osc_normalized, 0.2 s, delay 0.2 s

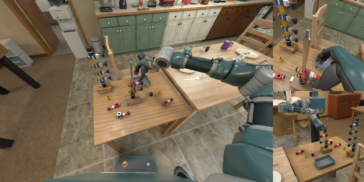R 563 -9 259, -12 37 -92, 96 29 -1, 49, tips 14 14 125, 24 79 125, 7 79 126, -10 40 66, -22 39 59. Base. Head 0 51. Camera 130 -3 654, 62 1 -78, 1 -100 0

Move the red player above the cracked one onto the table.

[-0.017, 0.064, -0.124, 0.001, 0.000, 0.018, 0.19, 0.003, 0.015, 0.000, 0.000, -0.016, 0.000, 0.000, -0.016, 0.000, 0.000, 0.000, 0.000, 0.000, 0.000, 0.000, 0.000, 0.000, 0.000, 0.000, 0.000]
